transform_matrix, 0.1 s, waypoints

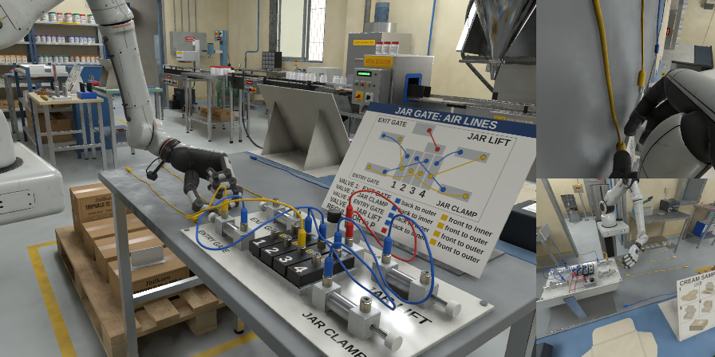R 547 -44 11, -20 -80 -57, 97 -24 0, 11, tips 24 44 155, 25 90 157, 9 62 105, -14 57 94, -30 55 84. Base. Camera -2 -849 390, 63 72 -29, 76 -65 2
matrix: 0.136 0.970 -0.200 0.547 0.556 -0.242 -0.796 -0.044 -0.820 -0.003 -0.572 0.011; gripper: 0.011; thumb: 0.024 0.044 0.155; index: 0.025 0.090 0.157; middle: 0.009 0.062 0.105; ring: -0.014 0.057 0.094; little: -0.030 0.055 0.084
base: 0.000 0.000 0.000

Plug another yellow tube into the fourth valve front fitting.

matrix: 0.152 0.967 -0.203 0.545 0.562 -0.253 -0.787 -0.052 -0.813 0.006 -0.582 0.006; thumb: 0.024 0.043 0.155; middle: 0.009 0.062 0.106; ring: -0.014 0.058 0.093; little: -0.030 0.056 0.084
base: -0.001 -0.001 0.000
